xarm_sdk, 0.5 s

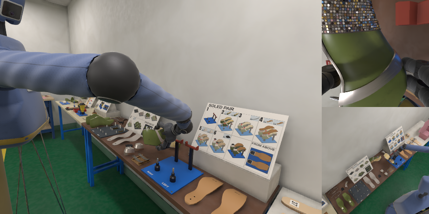R 799 -125 156, -24 82 -52, 6 -52 -85, 87, tips 0 -56 176, 15 49 178, -15 57 177. Base. Camera 463 -1005 537, 36 91 -19, 93 -37 3
arm.set_servo_cartesian([799.3, -125.0, 156.2, -121.1, 4.3, 13.7])
arm.set_gripper_position(485)
arm.move_thumb(0.0, -56.0, 176.2)
arm.move_index(15.2, 49.3, 177.8)
arm.move_middle(-15.2, 57.4, 177.3)
base.move(0.0, 0.0, 0.0)

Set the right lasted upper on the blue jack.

arm.set_servo_cartesian([799.4, -192.2, 170.7, -102.5, -14.6, 21.3])
arm.set_gripper_position(404)
arm.move_thumb(0.0, -7.9, 163.5)
arm.move_index(15.2, 10.1, 167.9)
arm.move_middle(-15.2, 16.2, 170.4)
